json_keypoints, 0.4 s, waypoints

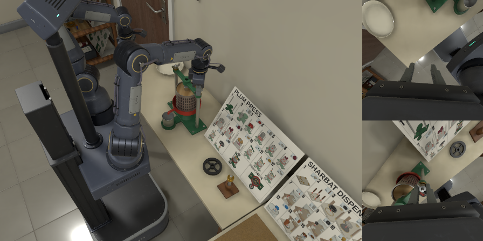R 451 -113 268, 0 0 -100, -64 -77 0, 17. L 305 275 252, 0 0 -100, -71 -70 0, 43. Base. Camera -111 -887 1236, 33 54 -78, 85 -53 -1
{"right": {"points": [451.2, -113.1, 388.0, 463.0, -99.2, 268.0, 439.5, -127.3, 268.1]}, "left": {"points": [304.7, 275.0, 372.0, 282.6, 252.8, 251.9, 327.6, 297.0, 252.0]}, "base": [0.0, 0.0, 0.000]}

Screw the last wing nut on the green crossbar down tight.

{"right": {"points": [451.3, -113.1, 387.4, 472.7, -88.4, 267.4, 429.7, -137.9, 267.4]}, "left": {"points": [304.7, 275.1, 372.0, 282.6, 252.8, 251.9, 327.7, 297.0, 252.0]}, "base": [0.0, -0.1, 0.000]}
